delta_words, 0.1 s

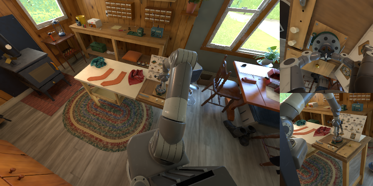R 241 792 716, 0 100 0, 1 0 100, 31, tips 0 -30 157, 30 115 165, 0 24 160, -30 115 165. Base. Camera 895, 0 79 61, 100 0 0

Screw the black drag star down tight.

R down 1 cw 16 close 15t500503499i500492505m500494498r500492505 B500500500
